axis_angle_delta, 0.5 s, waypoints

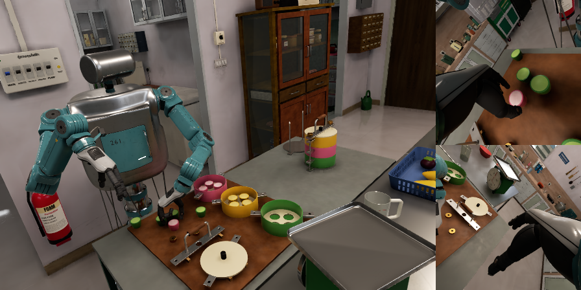R 561 -141 301, 0 0 -100, 94 35 0, 96, tips 15 -12 123, 21 106 124, 4 106 125. L 484 39 59, 0 0 -100, 26 97 0, 33, tips 15 -13 124, 14 -80 125, 7 -44 74. Base. Camera 1383 -194 714, -82 43 -38, 50 86 -11

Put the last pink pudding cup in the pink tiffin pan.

left position: 0.0 0.0 -1.9; gripper: 2.1; thumb: 0.0 -0.7 0.0; index: 0.1 1.0 0.0; middle: 0.0 0.0 0.0
base: 0.0 0.0 0.0
